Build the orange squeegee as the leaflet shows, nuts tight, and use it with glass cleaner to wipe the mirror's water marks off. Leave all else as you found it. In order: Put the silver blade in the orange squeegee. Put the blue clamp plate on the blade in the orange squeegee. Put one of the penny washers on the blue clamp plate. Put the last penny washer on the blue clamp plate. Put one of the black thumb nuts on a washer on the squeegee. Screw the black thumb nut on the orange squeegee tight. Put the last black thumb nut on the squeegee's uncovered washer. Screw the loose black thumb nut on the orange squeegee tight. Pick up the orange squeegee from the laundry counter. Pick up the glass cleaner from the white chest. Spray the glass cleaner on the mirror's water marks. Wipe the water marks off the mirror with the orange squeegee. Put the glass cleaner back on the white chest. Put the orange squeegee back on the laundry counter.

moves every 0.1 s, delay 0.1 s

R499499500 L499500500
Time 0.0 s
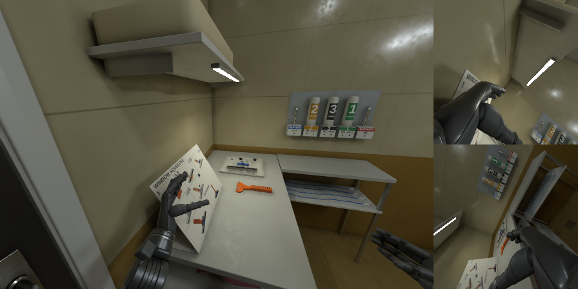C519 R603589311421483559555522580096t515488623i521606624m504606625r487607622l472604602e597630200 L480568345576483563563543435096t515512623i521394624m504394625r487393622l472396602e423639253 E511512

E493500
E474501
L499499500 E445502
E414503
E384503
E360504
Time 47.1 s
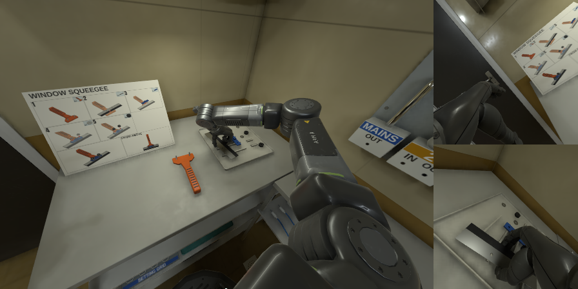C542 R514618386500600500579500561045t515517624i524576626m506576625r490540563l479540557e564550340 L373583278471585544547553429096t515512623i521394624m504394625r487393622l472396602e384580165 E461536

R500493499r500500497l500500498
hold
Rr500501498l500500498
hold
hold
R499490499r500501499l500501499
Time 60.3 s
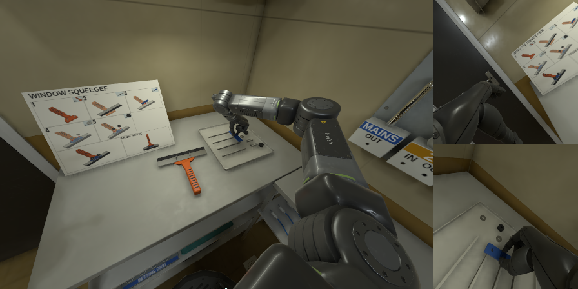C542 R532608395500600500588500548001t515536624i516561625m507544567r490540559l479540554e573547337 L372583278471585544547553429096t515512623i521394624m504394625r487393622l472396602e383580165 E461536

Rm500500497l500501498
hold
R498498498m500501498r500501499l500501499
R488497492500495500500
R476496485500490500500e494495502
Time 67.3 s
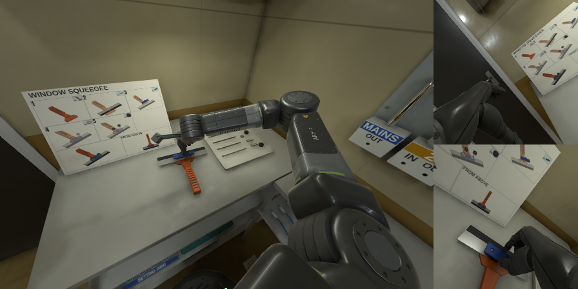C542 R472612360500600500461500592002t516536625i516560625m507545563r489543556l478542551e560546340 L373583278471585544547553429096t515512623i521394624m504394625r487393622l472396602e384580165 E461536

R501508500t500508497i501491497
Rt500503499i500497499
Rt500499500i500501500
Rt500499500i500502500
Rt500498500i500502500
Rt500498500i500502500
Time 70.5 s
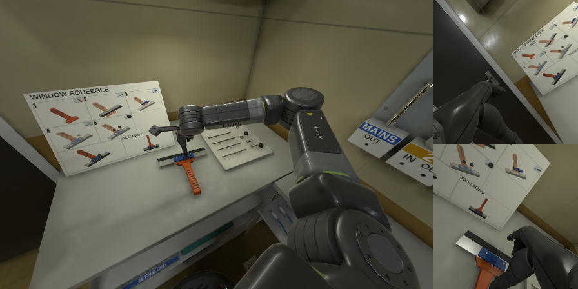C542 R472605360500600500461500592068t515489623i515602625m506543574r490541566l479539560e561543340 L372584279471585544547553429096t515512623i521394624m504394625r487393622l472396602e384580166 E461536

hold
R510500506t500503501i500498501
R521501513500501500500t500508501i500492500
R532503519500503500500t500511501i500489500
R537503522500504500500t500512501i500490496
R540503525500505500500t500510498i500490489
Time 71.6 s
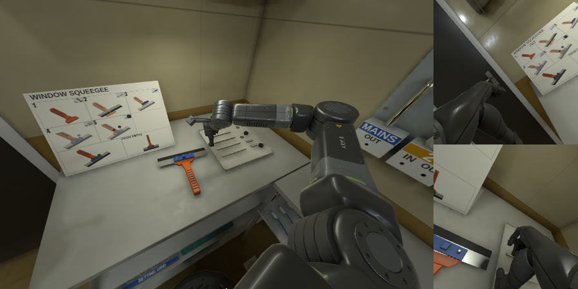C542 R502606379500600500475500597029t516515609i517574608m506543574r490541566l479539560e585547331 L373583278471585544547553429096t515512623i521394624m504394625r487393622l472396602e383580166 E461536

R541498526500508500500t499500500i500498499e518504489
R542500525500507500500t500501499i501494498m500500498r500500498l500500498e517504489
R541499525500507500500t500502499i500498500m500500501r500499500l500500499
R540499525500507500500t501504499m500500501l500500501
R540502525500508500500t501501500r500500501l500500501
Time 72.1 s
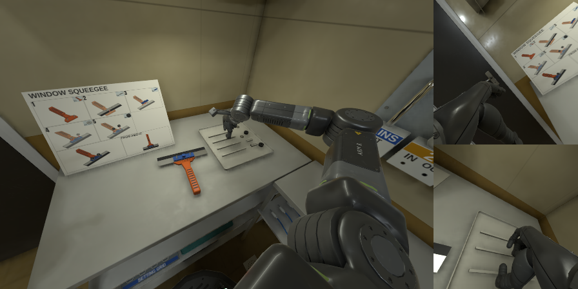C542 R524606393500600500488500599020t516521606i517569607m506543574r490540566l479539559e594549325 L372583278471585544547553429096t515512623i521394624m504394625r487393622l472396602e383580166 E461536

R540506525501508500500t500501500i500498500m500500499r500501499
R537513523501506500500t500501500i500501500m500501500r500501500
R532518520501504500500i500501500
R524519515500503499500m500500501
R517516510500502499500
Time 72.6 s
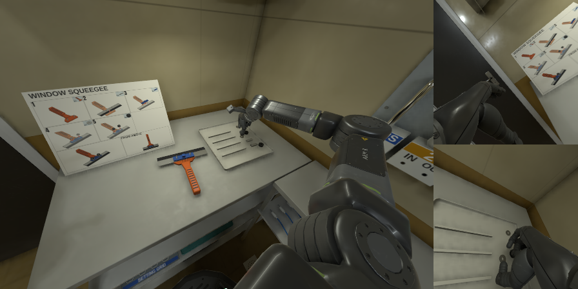C542 R542613405499600500499500600019t517523606i517570608m506544574r490541566l478539560e597552323 L372583278471585544547553429096t515512623i521394624m504394625r487393622l472396602e383580165 E461536

R508509504
hold
hold
R499498499
hold
hold
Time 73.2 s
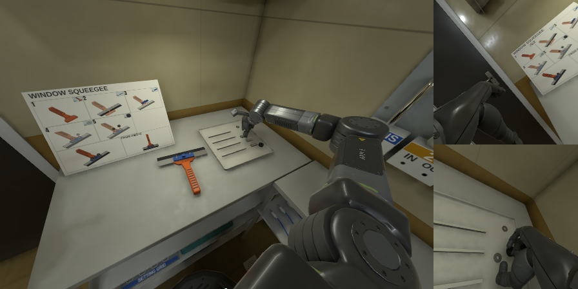C542 R546616407500600500500500600019t517523606i517570608m506543575r490541566l478539560e597552323 L372583278471585544547553429096t515512623i521394624m504394625r487393622l472396602e383580165 E461536

R499498499
R498498499
hold
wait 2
R499505498500501500500
R499511496
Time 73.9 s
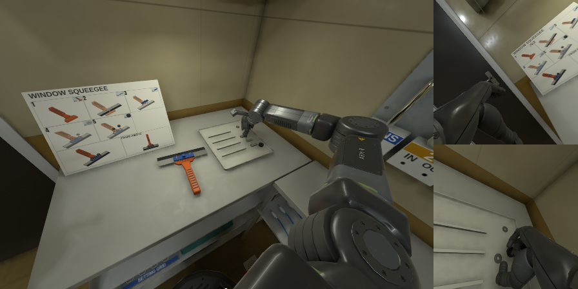C542 R545617407500600500501500600019t517523606i517570608m506543575r490541566l478539560e596552324 L372583278471585544547553429096t515512623i521394624m504394625r487393622l472396602e383580166 E461536

R499512496
R500510498501500501500
R500508499
R500507499
R500504499
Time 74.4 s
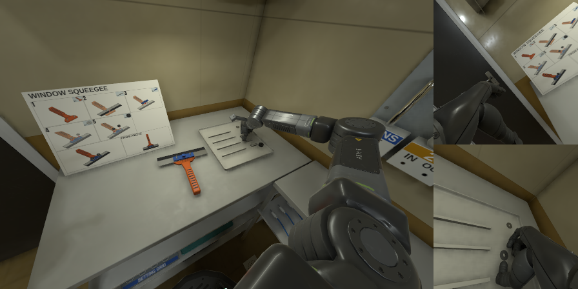C542 R545623406499600500501500600019t517523606i517570608m506543575r490541566l478539560e596553324 L372583278471585544547553429096t515512623i521394624m504394625r487393622l472396602e383580166 E461536

hold
hold
Rt500503500i500498500
Rt501505500i501495500
hold
Ri501496501
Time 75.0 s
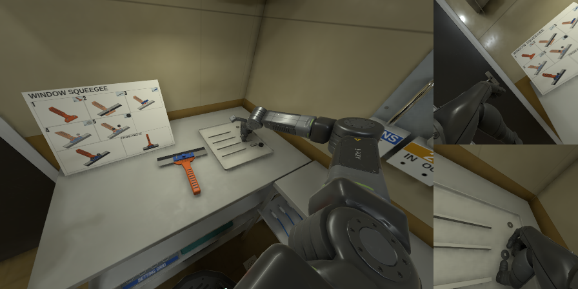C542 R545623406499600501501499600014t517527606i518567607m506543575r490541566l478539560e596553324 L372583278471585544547553429096t515512623i521394624m504394625r487393622l472396602e383580166 E461536

Rt500502500i500496500
Ri500496500
Rt500502500i500495500
Rt500503500
Rt500504500i500496500
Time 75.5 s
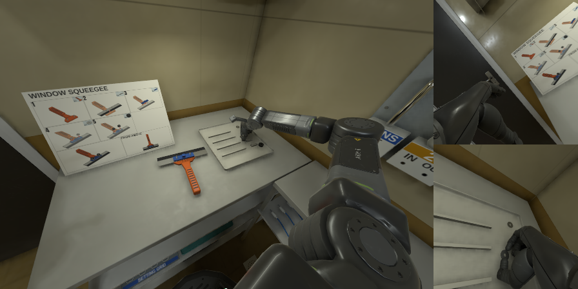C542 R545623406499600501501499600008t517530606i518561607m506543575r490541566l478539560e596553324 L372583278471585544547553429096t515512623i521394624m504394625r487393622l472396602e383580166 E461536

Rt500501499i500499499m500500499r500500499
Rt501503498i501497498m500500497r500500497l501500497
R500500500
R500499500t501504498i501495498m500500497r500500497
R500496500t500503498m500500497r500500497l501501497
R500492499m500500497
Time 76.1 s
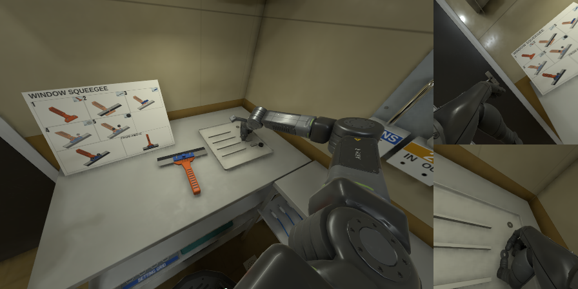C542 R545623406499600501501500600007t518531606i518562608m506543571r490540563l479539557e596553324 L372583278471585544547553429096t515512623i521394624m504394625r487393622l472396602e383580166 E461536

R499489499m500500497r500500497
R499487499m500500497r500501497l500500498
R500483499
R500481499m500500497r500501498l500501498
R500486499
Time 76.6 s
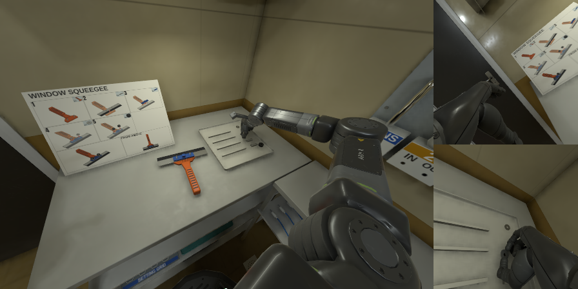C542 R545617406499600501501499600007t518531607i518562608m506543567r490541559l479540553e597552323 L372583278471585544547553429096t515512623i521394624m504394625r487393622l472396602e383580165 E461536

hold
hold
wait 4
R501499499
hold
hold
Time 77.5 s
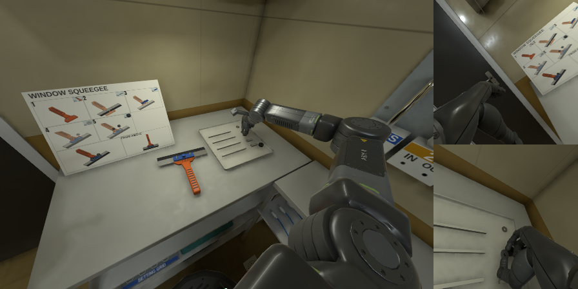C542 R545615406499600501501499600007t518531607i518562608m506543565r490541558l479541552e597552322 L372583278471585544547553429096t515512623i521394624m504394625r487393622l472396602e383580165 E461536

hold
R497492498
R492485495500498500500
R481487488500495500500e499496502
R470493481500492499500e496494504
R460497475500490499500
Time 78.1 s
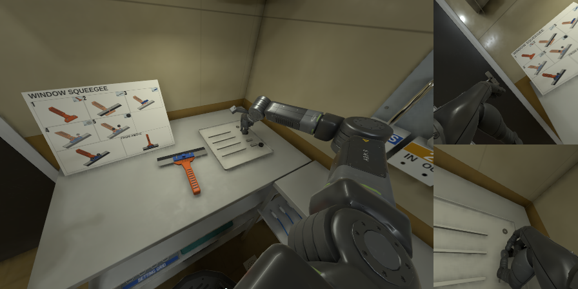C542 R542611404499600500498500600007t518531607i518562608m506543565r490541558l479541552e597552322 L372583278471585544547553429096t515512623i521394624m504394625r487393622l472396602e383580165 E461536

R455498472500489500500
R453499471499489500500
R454499472499490500500
R454499472500491500500
R454499471500491501500
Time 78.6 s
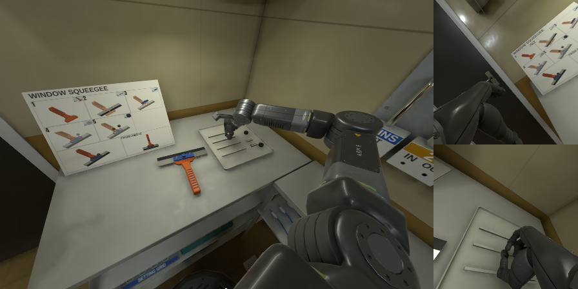C542 R517611389500600500478500598007t518531607i518562608m506543565r490541558l479541552e591550328 L372583278471585544547553429096t515512623i521394624m504394625r487393622l472396602e383580166 E461536

R454499471500490500500t499503499m500501500r500501499e477494514
R455499471500490500500e475492514
R454498471500489500500
R455499471499489500500
R455500472499489500500
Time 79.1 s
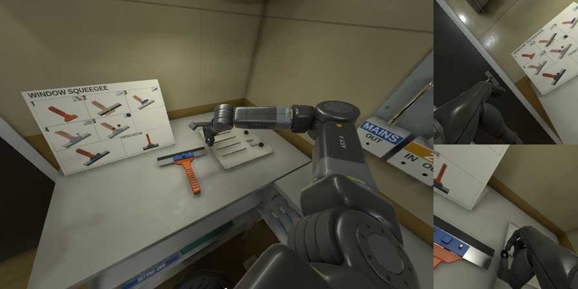C542 R493611374500600500461500592007t517530607i518561608m506544565r490542557l479541552e578547335 L373583278471585544547553429096t515512623i521394624m504394625r487393622l472396602e383580166 E461536

R455500472500489500500e468495512
R456502472500489501500e464497511
R457504473500490501500e465498510
R466507477500493500500e469501507
R475505484500495500500
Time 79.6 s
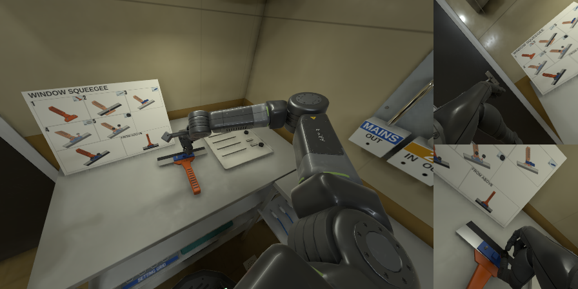C542 R473612361500600500446501584007t517530607i518561608m506544565r490542557l479541552e564545340 L373583278471585544547553429096t515512623i521394624m504394625r487393622l472396602e384580166 E461536

R487502491500497501500
hold
hold
hold
R501499500
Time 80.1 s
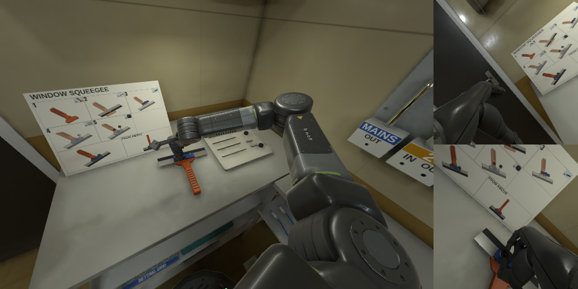C542 R465615357500600500441501581007t517530607i518561608m506544565r490542557l479541552e557547341 L372584279471585544547553429096t515512623i521394624m504394625r487393622l472396602e384580166 E461536

hold
hold
R502499500
hold
R501499500
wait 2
R502502500
R502505500501500500500
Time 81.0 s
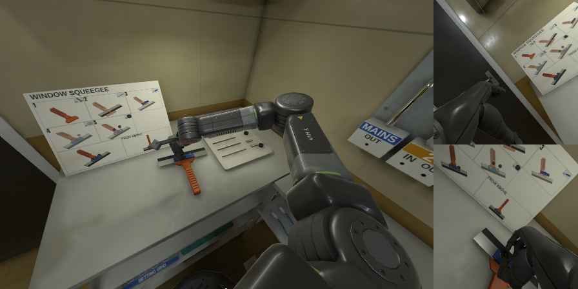C542 R465615358500600500442500581007t517530607i518561608m506544565r490542557l479541552e557547341 L372584279471585544547553429096t515512623i521394624m504394625r487393622l472396602e384580166 E461536

R502506500
R501504499
R501503499
R501503499
Rt499504497
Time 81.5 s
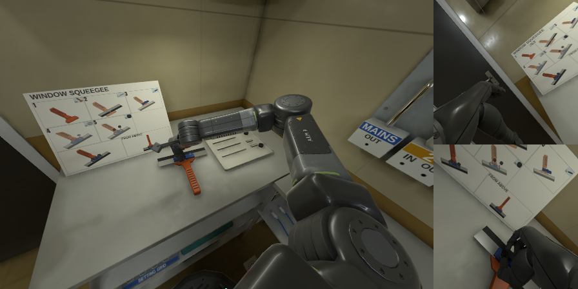C542 R466618358500600500442500581007t517530607i518560607m506544565r490542557l479541552e557548341 L372584279471585544547553429096t515512623i521394624m504394625r487393622l472396602e384580166 E461536

Ri500496500
hold
Rt500504497
R501501500
R501504500
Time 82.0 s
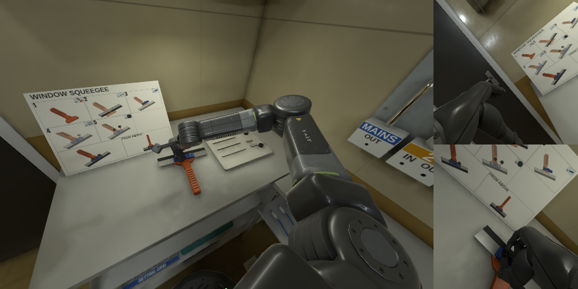C542 R466618358500600500442500581006t517531607i518560608m506544565r490542557l479541552e557549341 L372584279471585544547553429096t515512623i521394624m504394625r487393622l472396602e384580166 E461536

R501507500t500503498i501497499
Rt500501499i500499499
Rt500499500i500500499
R501499499t500498500i500501500
Rt500497500i500502500
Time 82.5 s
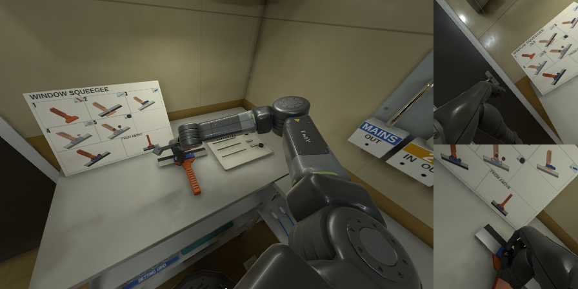C542 R466620358500600500442500581007t517531607i518561608m506544565r490542557l479541552e557550341 L372584279471585544547553429096t515512623i521394624m504394625r487393622l472396602e384580166 E461536

Rt500497500i500503500
Rt500495500i499506500m500500502r500499501l500500501
Rt500494500i499507500m500499505r500499502l500499502
Rt500496500m500499507r500498506l500498505
Rt500499500m500500506
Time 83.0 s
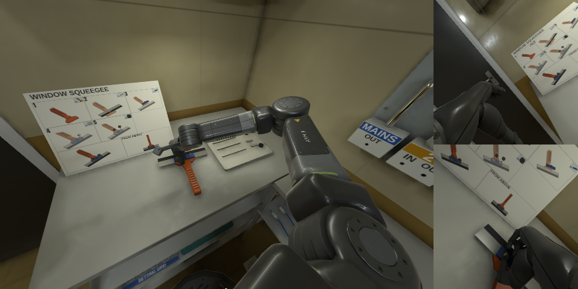C542 R466621358500600500442500581017t517524607i517568608m506544568r490541559l479540553e557550341 L372584279471585544547553429096t515512623i521394624m504394625r487393622l472396602e384580166 E461536

R500497500m500500504r500499504l500500503
R500488500r500500502l500500502
R500478499m500500502r500500502
R501472499r500500502l500500502e503487499
R501474499e503487499
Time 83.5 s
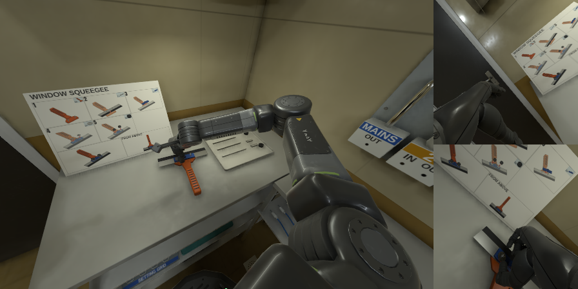C542 R466616358500600500441500581018t517524607i517570608m506543573r490540564l478539558e558548341 L372584279471585544547553429096t515512623i521394624m504394625r487393622l472396602e384580165 E461536

R501483500l501500501e502491499
hold
hold
hold
R510496509500503500500
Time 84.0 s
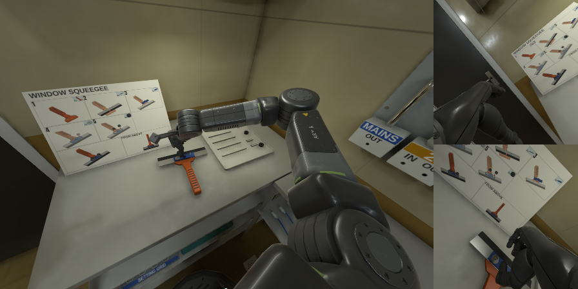C542 R466609358500600500442500581018t517524607i517570608m506544574r490540566l479539559e559544341 L373583278471585544547553429096t515512623i521394624m504394625r487393622l472396602e384580166 E461536

R522493519500506500500
R533493530500508500500
R539495535500508500500
R542497539500508500500e530502491
R542498539500507500500e526502491
